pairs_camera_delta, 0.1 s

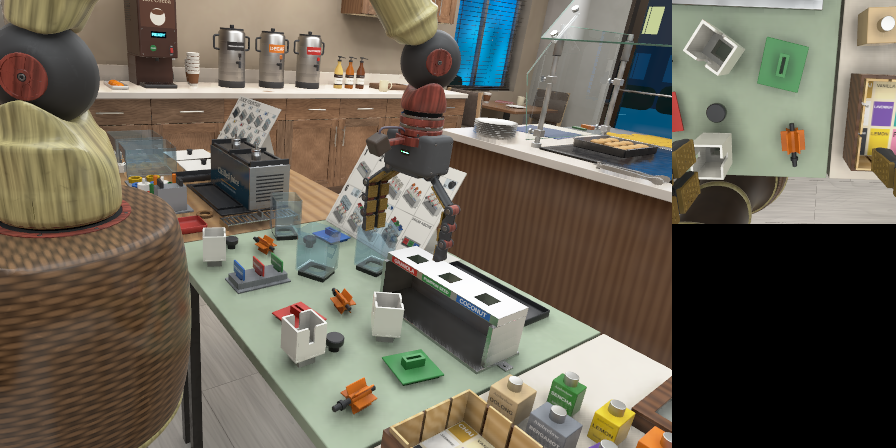R 108 31 777, -8 93 36, 62 33 -71, 132. Base. Camera 1337, 8 -93 -36

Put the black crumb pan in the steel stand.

position x=+0 y=+0 z=+0 rotation rx=+0.1 ry=+0.0 rz=+0.0 | base forward=+26 left=+1 turn_left=+3.2
